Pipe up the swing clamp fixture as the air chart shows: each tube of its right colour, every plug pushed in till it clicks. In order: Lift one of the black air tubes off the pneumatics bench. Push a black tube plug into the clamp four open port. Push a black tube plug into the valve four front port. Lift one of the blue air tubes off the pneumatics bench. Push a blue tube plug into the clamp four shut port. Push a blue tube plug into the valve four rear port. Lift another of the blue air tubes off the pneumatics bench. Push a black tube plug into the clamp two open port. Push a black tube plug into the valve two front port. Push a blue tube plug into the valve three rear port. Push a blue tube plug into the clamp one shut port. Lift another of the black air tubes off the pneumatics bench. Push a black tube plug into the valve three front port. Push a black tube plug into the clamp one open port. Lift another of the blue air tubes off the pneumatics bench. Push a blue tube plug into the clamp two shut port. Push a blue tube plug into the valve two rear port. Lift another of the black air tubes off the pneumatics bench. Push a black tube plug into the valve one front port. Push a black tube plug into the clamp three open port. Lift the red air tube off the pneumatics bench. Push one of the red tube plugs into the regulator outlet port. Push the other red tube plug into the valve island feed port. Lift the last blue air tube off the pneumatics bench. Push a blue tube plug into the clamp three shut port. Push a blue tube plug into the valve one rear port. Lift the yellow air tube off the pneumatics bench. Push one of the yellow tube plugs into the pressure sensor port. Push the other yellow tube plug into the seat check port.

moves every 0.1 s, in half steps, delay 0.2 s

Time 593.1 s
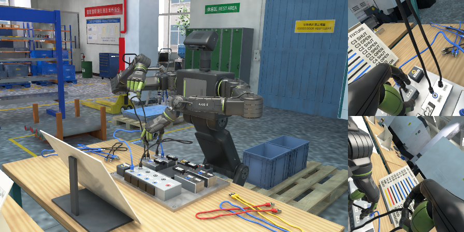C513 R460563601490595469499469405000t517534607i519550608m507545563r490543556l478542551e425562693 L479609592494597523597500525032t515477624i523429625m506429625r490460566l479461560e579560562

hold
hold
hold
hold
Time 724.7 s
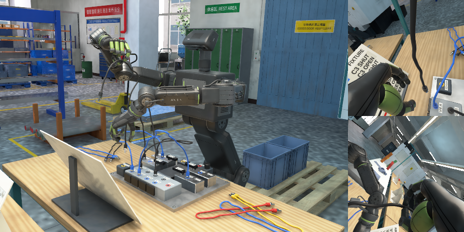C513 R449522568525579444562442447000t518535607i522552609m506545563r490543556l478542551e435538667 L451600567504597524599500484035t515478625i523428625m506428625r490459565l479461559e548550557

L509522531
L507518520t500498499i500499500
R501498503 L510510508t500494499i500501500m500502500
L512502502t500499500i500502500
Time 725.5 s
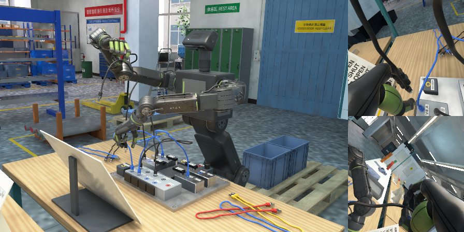C513 R449521568525579444562442447000t518535607i522552609m506545563r490543556l478542551e435538667 L454607574506597525597500476028t515473624i523430625m506430625r490459565l479461559e550553556

hold
hold
L501498503
hold
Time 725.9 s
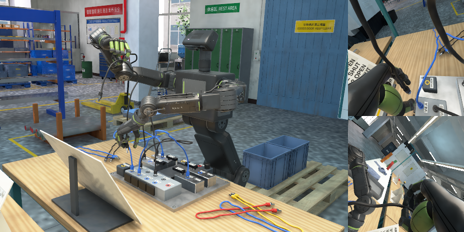C513 R449521568525579444562442447000t518535607i522552609m506545563r490543556l478542551e435538667 L456607574506597525597500476032t515476624i523430625m506429626r490459565l479461559e551553556

hold
hold
hold
L503500503
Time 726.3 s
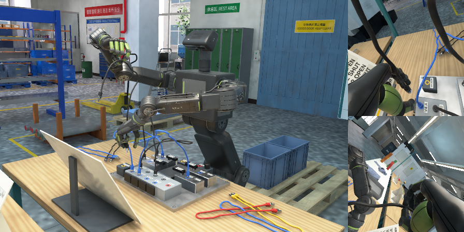C513 R449521568525579444562442447000t518535607i522552609m506545563r490543556l478542551e435538667 L456607574506597525597500476032t515476624i523430625m506429626r490459565l479461559e551553556

hold
L502498501
hold
hold
hold
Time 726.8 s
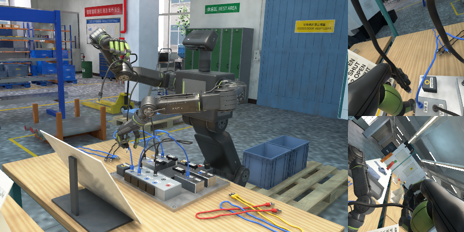C513 R449521568525579444562442447000t518535607i522552609m506545563r490543556l478542551e435538667 L456607574506597525597500476032t515476624i523430625m506429626r490459565l479461559e551553556

L499498504t500496500i500504500m500506499
L496500505
L494500504i500504500m500506499
L494498504t500497500i500504500m500505500
L494498504
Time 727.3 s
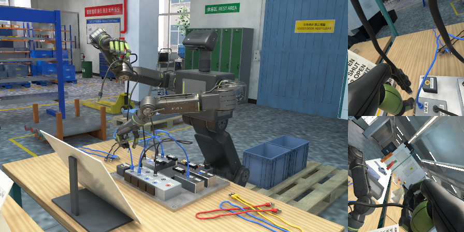C513 R449521568525579444562442447000t518535607i522552609m506545563r490543556l478542551e435538667 L455607574506597525597500477023t515472624i523434625m506435625r490459565l479461559e550553556

L496500505t500497500i500504500m500504500
L496500505t500497500i500504500m500505500
L497498503t500497500i500504500
Lt500497500i500504500m500503500
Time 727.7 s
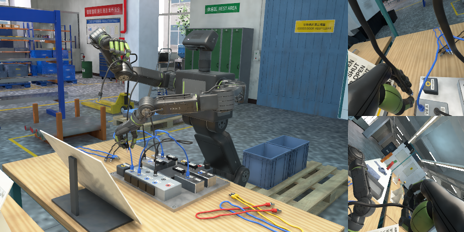C513 R449521568525579444562442447000t518535607i522552609m506545563r490543556l478542551e435538667 L453608575506597525597500476014t515469624i523439625m506442625r490459565l479461559e549553557

Lt500497500i500504500
Lt500496500
Lt500497499i500501499m500501499
Lt501492497i499503498m500504498r500500498l500499499
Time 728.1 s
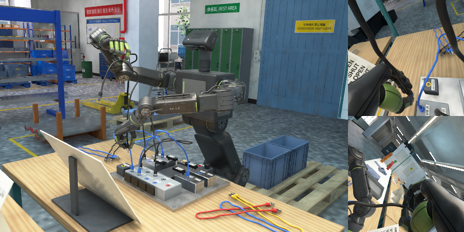C513 R449521568525579444562442447000t518535607i522552609m506545563r490543556l478542551e435538667 L453608575506597525597500476009t515467624i524442626m506443625r490459565l479461559e549553557

Lt502487495i499506497m500506497r500500497l501500497
Lt501490497i499506498m500505498l501500497
Lt501492498r500500497l501499497
Lr500500497l501499497
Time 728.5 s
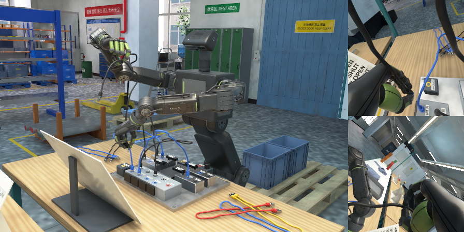C513 R449521568525579444562442447000t518535607i522552609m506545563r490543556l478542551e435538667 L453608575506597525597500476007t515465623i524441625m506445624r490459563l479461557e549553557

R504502501
R504508501 L504498501m499503499r500499497l500500498
R504516500502498501500 L517494494
R505522498 L533490487499498502500r500499497l500499498
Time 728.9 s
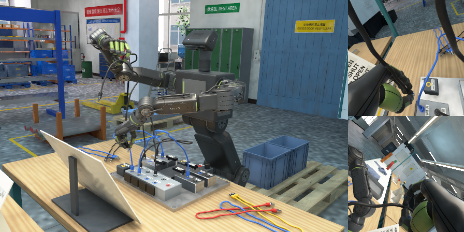C513 R449523568525579444562443447000t518535607i522552609m506545563r490543556l478542551e435539667 L454608574506597525597500476007t515465624i524442625m506445624r490459559l479460553e549553557

R508526495501498503500 L546490488497494503500t501491497i499507498m500503499
R510530495 L552494494497490503500e554484487
R511536494501498503500 L554504504497488503500r499499499l500499499
R508542495501498503500 L552512509496488505500
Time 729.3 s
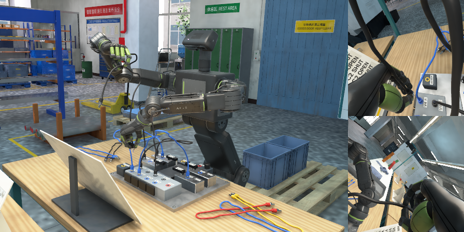C513 R450529566525580445564444447000t518535607i522552609m506545563r490543556l478542551e434542666 L462607572503597524598501481006t516465623i524442625m506446624r490458557l479459552e559551554

R511544494501496503500 L548522510496490505500t501490497
R510540495e499520497 L542526508497490503500t500491498r500499499
R510536495502498501500e500512496 L536534507497488503500
R507530498502498501500 L529540507496488505500
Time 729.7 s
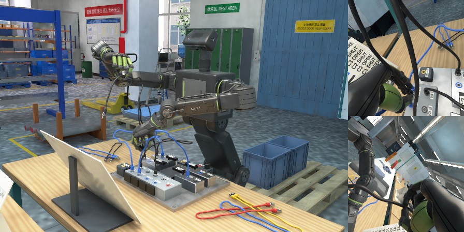C513 R452539564525581447566446448000t518535607i522552609m506545563r490543556l478542551e434547666 L473612573498598520599504490006t515465624i524442625m506446625r490457556l478458551e571551553

R508522501 L519544505496490505500t501489497m500505498
R506518500499498502500 L511546504497492503500e500508500
R504514501 L507540505497494501500
R503510503 L502530505
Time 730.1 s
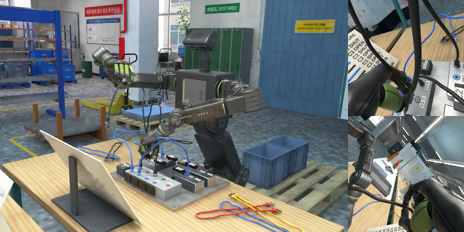C513 R454544563525582448567447448000t518535607i522552609m506545563r490543556l478542551e433550665 L476621573493598518600507497006t515465624i524442625m506446625r490457556l478458551e575552552

L500518504t501487496i498508498m500506498
Lt501486495i498509497m500507497
Lt502484494i498510497m499508496
hold
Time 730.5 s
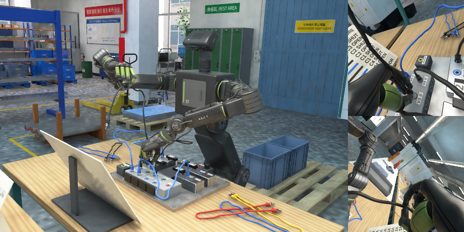C513 R454546563525582448567447448000t518535607i522552609m506545563r490543556l478542551e433551665 L477625573493598517600508499005t515464624i524442626m506446625r490457555l478458551e575553552

L500500506t501485495
Lm500503499
hold
Lt502489496
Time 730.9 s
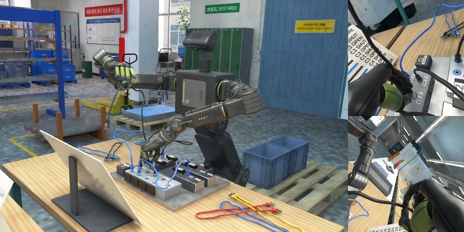C513 R454546563525582448567447448000t518535607i522552609m506545563r490543556l478542551e433551665 L477625573493598517600507499001t515462623i525440626m505452622r490457555l478458551e574553552

Lt501490497i497510497m501500500
Lt501491497
Lt501492498i498509497m500499501
Lt500494498i498509497m500498501
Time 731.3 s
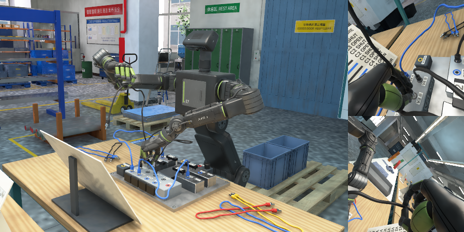C513 R454546563525582448567447448000t518535607i522552609m506545563r490543556l478542551e433551665 L477625573493598517600507499001t516462624i525440627m506452622r490457555l478458551e574553552

Lt500495499r500500501
Lt500496499i498508498m500498502l500500501
Lm500497502r500501502l500501502
Lt500497499i498507498r500501503
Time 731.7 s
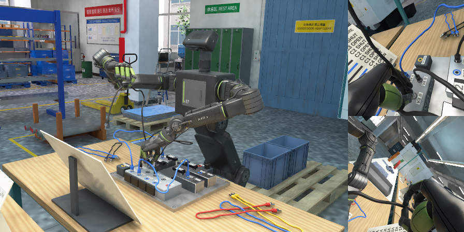C513 R454546563525582448567447448000t518535607i522552609m506545563r490543556l478542551e433551665 L477625573493598517600507499002t515463624i525440627m506452623r490457556l478458551e574553552

Lr500501503l501501503
Lt500498500m501497502r500500503
Lt500498500i499506498m501496502r500500503l501501503
Lt500498500r500500503
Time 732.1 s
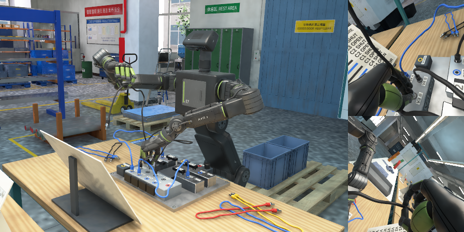C513 R454546563525582448567447448000t518535607i522552609m506545563r490543556l478542551e433551665 L477625573493598517600507499003t515464624i525440627m506452623r490459559l479460554e574553552

Lr500501503l500500502
hold
Lr499500502l500500502
hold
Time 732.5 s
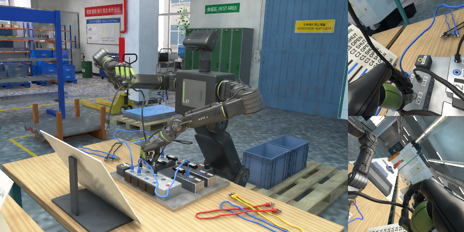C513 R454546563525582448567447448000t518535607i522552609m506545563r490543556l478542551e433551665 L477625573493598517600507499003t515464625i525440627m506452623r491460562l479460557e574553552

hold
Lr500500501
hold
L499502502499502502500t500499500r500500501
L498510499500502506500
L496514499500500506500i498506499e496510499
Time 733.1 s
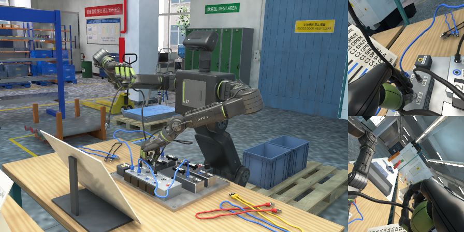C513 R454546563525582448567447448000t518535607i522552609m506545563r490543556l478542551e433551665 L477626573492598517600508498003t515464625i525440627m506452623r490460564l479460558e575553552

L497510501500500504500t500498499e494506498
R499498504 L497506503m500498501e494504498
L500510506e494506500
L500508506
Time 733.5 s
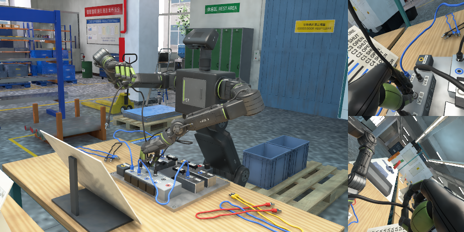C513 R454546563525582448567447448000t518535607i522552609m506545563r490543556l478542551e433551666 L476627572489598517599512499005t515465625i525441627m506450624r490460564l479460558e575555552

L500508506
R500496504 L500508504
hold
hold
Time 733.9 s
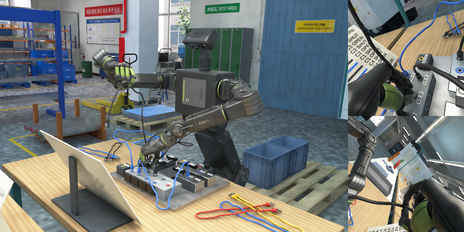C513 R454546563525582448567447448000t518535607i522552609m506545563r490543556l478542551e433551666 L476629572488598517599512499005t515465625i525441627m506450624r490460564l479460558e574555552

hold
L502504507
hold
L502508505
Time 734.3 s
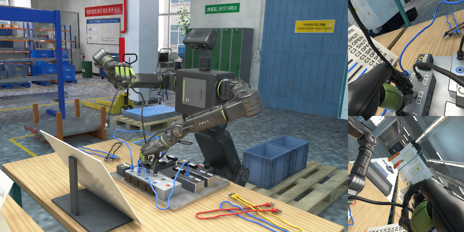C513 R454546563525582448567447448000t518535607i522552609m506545563r490543556l478542551e433551666 L475629572488598517599512499005t515465625i525441627m506450624r490460564l479460558e574555552

L502510505
L502512505
L502512505
hold
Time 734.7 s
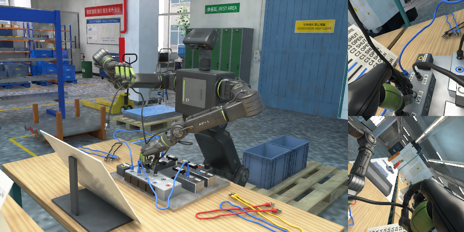C513 R454545563525582448567447448000t518535607i522552609m506545563r490543556l478542551e433551666 L476630572488598517599512499005t515465625i524441627m506449624r490460564l479460558e574556552

hold
hold
hold
hold
